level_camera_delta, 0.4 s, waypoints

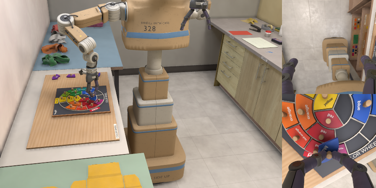R -260 810 1425, 0 100 -1, 48 0 88, 6, tips 0 -11 145, 0 12 146. L 292 389 1401, 0 100 0, -98 0 -18, 126, tips 0 75 146, 0 -74 147. Base. Camera 897, 1 49 87, 100 -3 0

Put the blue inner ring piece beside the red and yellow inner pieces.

R444501563501432500494t500515493i500478489 L500500500500500500500 B499500500
